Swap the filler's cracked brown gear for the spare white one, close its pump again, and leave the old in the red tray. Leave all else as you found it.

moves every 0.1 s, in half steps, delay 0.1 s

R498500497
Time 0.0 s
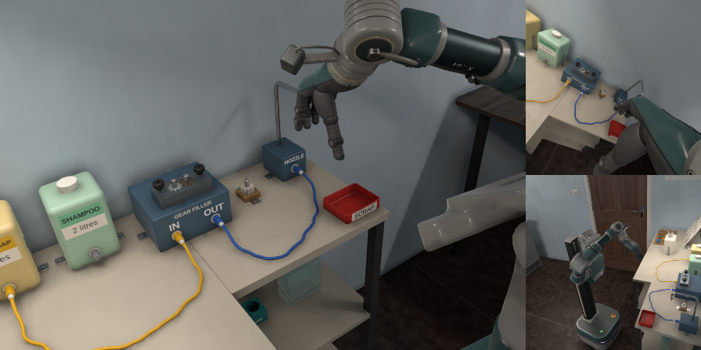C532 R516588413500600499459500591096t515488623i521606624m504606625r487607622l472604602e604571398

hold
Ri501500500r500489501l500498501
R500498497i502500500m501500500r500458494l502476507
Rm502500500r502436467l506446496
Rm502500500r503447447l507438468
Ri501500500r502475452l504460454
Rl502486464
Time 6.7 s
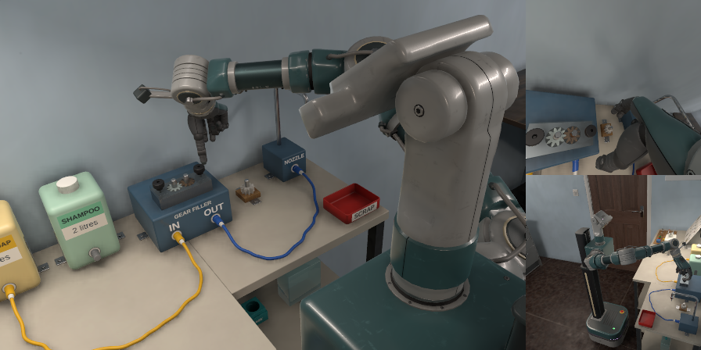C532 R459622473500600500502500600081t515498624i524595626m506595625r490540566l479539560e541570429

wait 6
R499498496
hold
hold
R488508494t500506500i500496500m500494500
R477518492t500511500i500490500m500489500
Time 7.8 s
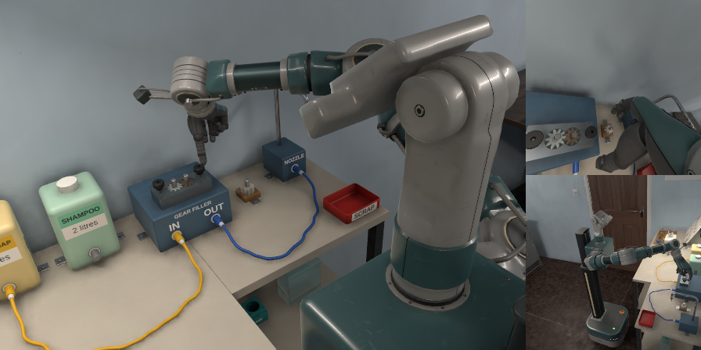C532 R459623474500600500503500600081t515498624i524595626m506595625r490540566l479539560e540571429

R472524493t500512500i500489500m500488500
R474522495501498502500t500512500i500489500m500488500
R485526496t500511500i500489500m500488500
R495532496t500510500i500489500m500488500
R500530497t500509500i500488500m500488500
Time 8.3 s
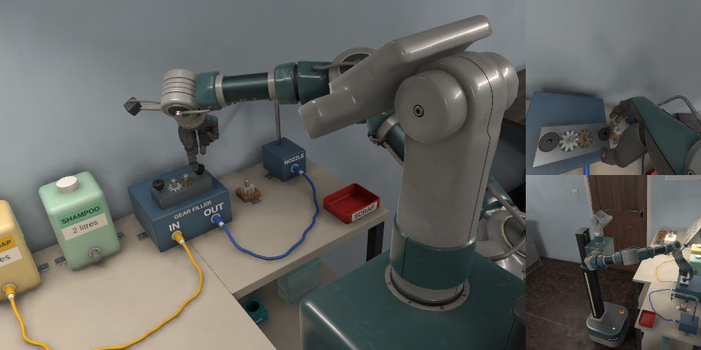C532 R453629473500600500502500600051t515514624i524580626m506579625r490540566l479539560e535574429

R500522497t500509500i500487500m500488500
R500512497t500510500i500487500m500488500
Rt500510500i500493500m500495500
Rt500502500i500498499m500499499
Rt501505498i499495498m500496498r500501499l500500499
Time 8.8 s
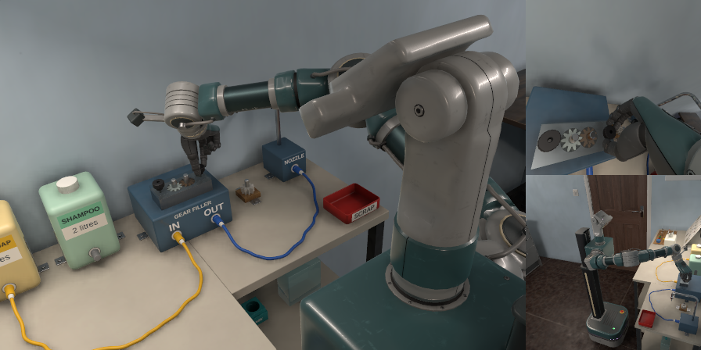C532 R453634473499600500502500600021t515528625i524564626m506563626r490540566l479539560e535577430

Rt502516494i498489496m500490495r500500497l500500497
Rt502524491i498485495m500486494l501500497
Rt502525490i498484494m499486493r500500497
Rr500500497l501501497
R499498496502494499500
R499498496500468497500t502523491m500487494r500500497
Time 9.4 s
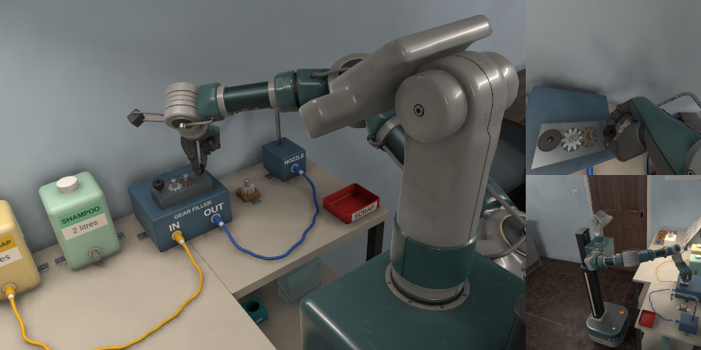C532 R453634473499600500502500600017t515531623i525563625m505563625r490540562l479539556e535577430

R499498496499438498500r500500497l500500498
R499498496498420501500e566506526
R499498496498422501500r500501497l500500498
R499498496500450500500
hold
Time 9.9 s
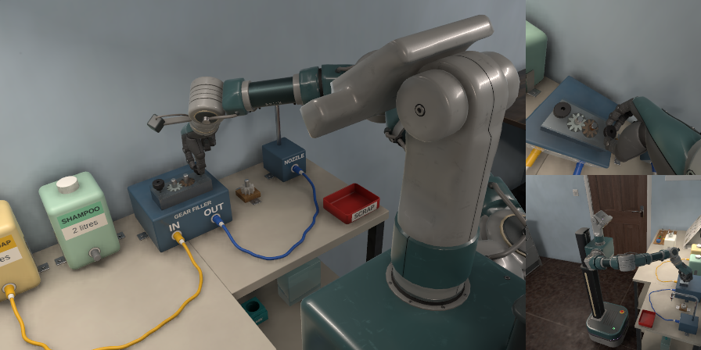C532 R453634473500600500452500588017t515531623i525562625m505563625r490540558l479540553e547577434

Rr500501499l500501499
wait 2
Rt501512497i498493498m500493498
R502498496t501500500i500499500m500499500l500499500
Rt500499500i500501500m500501500
Rt500499500i500501500m500501500
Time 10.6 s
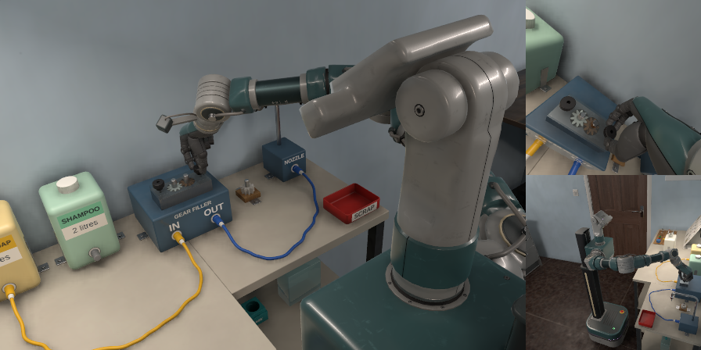C532 R453634473500600500445500584019t515529624i525563625m505564625r490541557l478541552e549578435

Rt500498499i500502499m500502499r500499500
R502500496t500497500i500502500m500502500
R519500496i500502500m500502500
R528498494i500502500m500502500
R500498480m500501499
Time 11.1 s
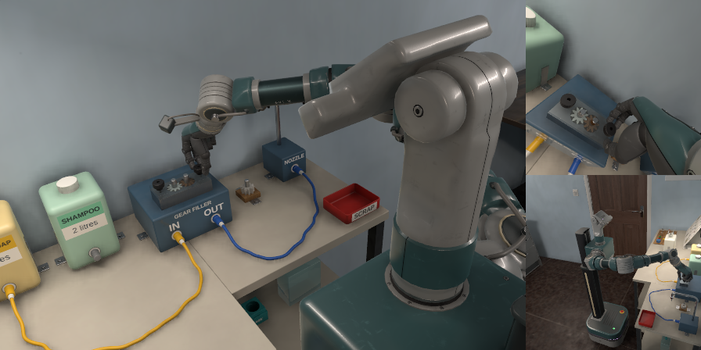C532 R455634472500600500445500584028t515526623i526571626m505567625r490541557l478540552e551578435

R465500469i498494498m500500499
R452500486i498491498
R462500513i499494499m501494499
R506498535i500499500m500494499
R546500538i500502501m500499500r500500503l500500503
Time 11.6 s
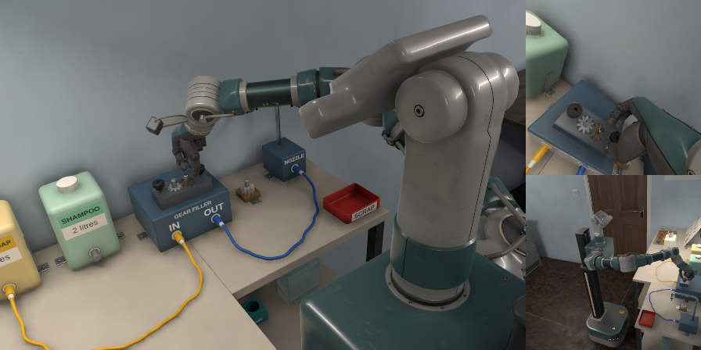C532 R449634472500600500445500584026t515526623i525566624m505568624r490541557l478540552e545579434

R554500510m501501501r500499504l501499503
R535500479r500499503
R488498457t499501500i499501500r500500502l501500502
R452498456m500501500r500500502l500500502
R445500479i499494499
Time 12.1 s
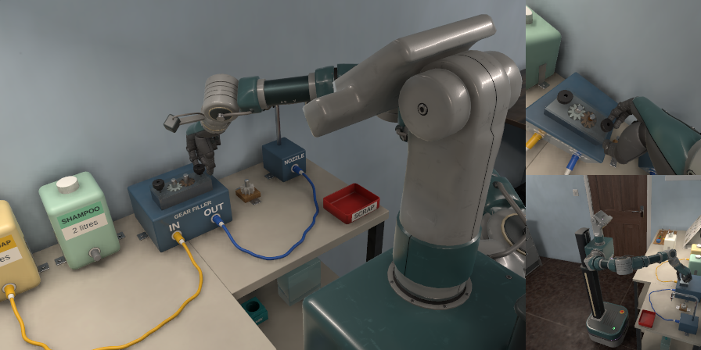C532 R455634472500600500446500584031t515525624i524574626m506569626r491540561l479539555e552578436

R463500510i500495500r500500502l500500502
R509498536i500499500m500497499r500500502
R546498538l500500502
R552498509i500501500r500500502
R533498478
